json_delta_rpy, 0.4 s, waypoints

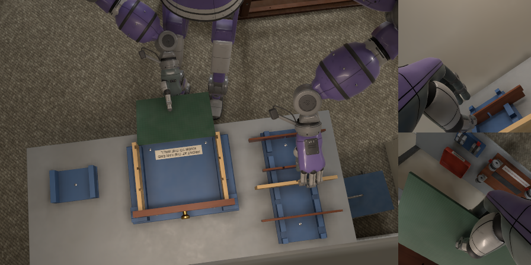R 294 -41 6, 92 27 28, 27 10 -96, 0, tips 16 40 123, 24 53 125, 5 54 125, -12 55 121. L 462 365 163, 34 14 -93, -89 -26 -37, 27, tips 15 -26 124, 21 -68 125, 4 -68 125, -12 -68 121. Base. Camera 622 112 1193, -22 -4 -98, -16 99 0

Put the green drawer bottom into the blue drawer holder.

{"right": {"position": {"x": -0.4, "y": -0.2, "z": 26.4}, "rotation": {"roll": -3.4, "pitch": 11.7, "yaw": -0.4}, "thumb": {"thumb_x": 3.1, "thumb_y": 29.2, "thumb_z": -15.1}, "index": {"index_x": -5.1, "index_y": -18.3, "index_z": -9.0}, "middle": {"middle_x": 0.1, "middle_y": -7.9, "middle_z": -4.1}, "ring": {"ring_x": 0.2, "ring_y": -2.3, "ring_z": -0.9}}, "left": {"position": {"x": -0.1, "y": 0.2, "z": 0.4}, "thumb": {"thumb_x": 0.3, "thumb_y": 0.1, "thumb_z": 0.1}, "index": {"index_x": 0.0, "index_y": -0.1, "index_z": 0.0}, "middle": {"middle_x": 0.0, "middle_y": -0.1, "middle_z": 0.0}, "ring": {"ring_x": 0.0, "ring_y": 0.5, "ring_z": 0.0}}, "base": {"forward": 0.0, "left": -0.2, "turn_left": 0.0}}
